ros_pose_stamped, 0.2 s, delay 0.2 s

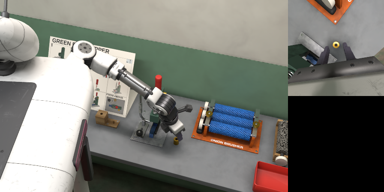R 520 -466 64, 19 -25 -95, -80 -60 0, 44. Base. Camera -555 -386 1291, 73 4 -69, 6 -100 1
pose: {position: {x: 0.5202, y: -0.4659, z: 0.0639}, orientation: {x: 0.884, y: -0.441, z: 0.141, w: 0.070}}
gripper: {position: 0.0439}
base: {forward: 0.0000, left: 0.0000, turn_left: 0.000}

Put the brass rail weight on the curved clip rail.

pose: {position: {x: 0.5212, y: -0.4661, z: 0.0539}, orientation: {x: 0.884, y: -0.441, z: 0.142, w: 0.070}}
base: {forward: 0.0000, left: 0.0001, turn_left: 0.001}
